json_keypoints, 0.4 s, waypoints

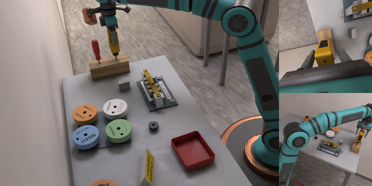R 493 -658 1025, -1 0 -100, 33 94 0, 67. Camera 1033 424 1672, -40 -66 -63, -81 57 -9
{"arm": {"points": [493.3, -658.6, 1145.4, 478.2, -699.2, 1025.3, 507.1, -617.1, 1025.4]}}

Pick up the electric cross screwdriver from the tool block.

{"arm": {"points": [492.5, -658.6, 1131.0, 477.5, -698.8, 1010.8, 507.1, -617.0, 1011.2]}}
